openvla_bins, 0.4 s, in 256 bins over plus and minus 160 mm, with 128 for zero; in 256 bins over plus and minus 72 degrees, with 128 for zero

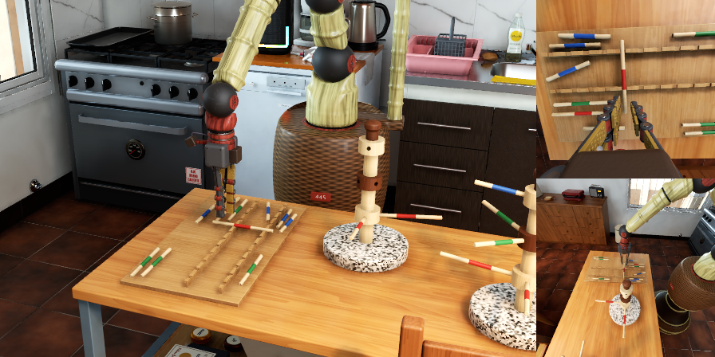R -112 72 1726, 0 92 38, -33 36 -87, 20. Base. Camera 795, 0 -92 -38

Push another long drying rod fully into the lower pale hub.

129 129 128 128 128 128 38 128 128 128
